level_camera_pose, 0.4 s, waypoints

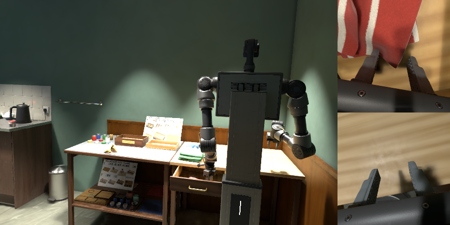R 817 441 1759, 12 88 46, 97 0 -25, 48. L 330 725 1689, 3 100 6, 60 -7 80, 46. Base. Camera 1423, 0 12 99, 100 -3 0
R704610690512588546597500475048 L582681672503600506560493580046 B500500500

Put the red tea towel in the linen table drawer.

L582682672
